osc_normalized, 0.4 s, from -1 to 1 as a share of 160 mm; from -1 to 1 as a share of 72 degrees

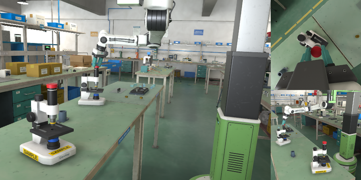R 823 -365 292, 33 -18 -93, -48 -88 -1, 35. Base. Camera 137 1107 422, 25 -95 -19, -96 -26 5

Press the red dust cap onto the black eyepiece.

[-0.005, 0.004, -0.085, 0.000, 0.000, 0.000, 0.45, 0.000, 0.000, 0.000]
